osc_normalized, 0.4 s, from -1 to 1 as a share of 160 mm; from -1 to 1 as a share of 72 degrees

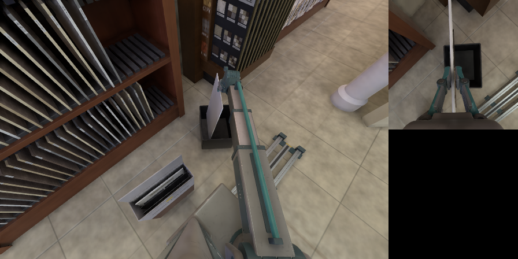R 628 630 649, 25 40 -88, 76 -65 -8, 10. Base. Camera 0 218 1421, 33 35 -88, 73 -68 0

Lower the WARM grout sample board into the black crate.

[0.089, -0.076, -0.492, 0.036, 0.043, 0.000, 1.00, 0.000, 0.000, 0.000]
